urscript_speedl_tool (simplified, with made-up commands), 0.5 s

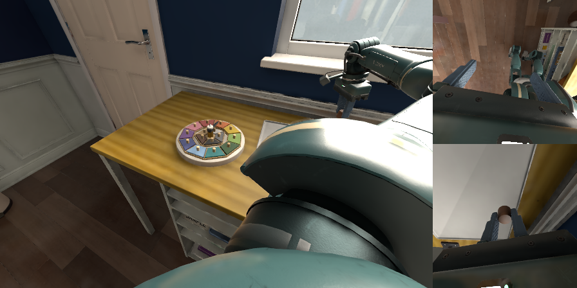R 472 308 551, 20 98 0, -1 0 100, 26. L -386 24 -179, 0 100 0, 61 0 79, 110. Base. Head -52 40. Camera 447, 0 64 77, 100 0 0

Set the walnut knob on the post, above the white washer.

right: speedl(in_tool([0.258, -0.001, -0.065, 0.00, 0.00, 0.00]), a=5)
right: rq_move(254)
left: speedl(in_tool([0.000, 0.000, 0.000, 0.00, 0.00, 0.00]), a=5)
left: rq_move(0)
set_base([0.000, 0.000, 0.000])
set_head([0.00, 0.00])
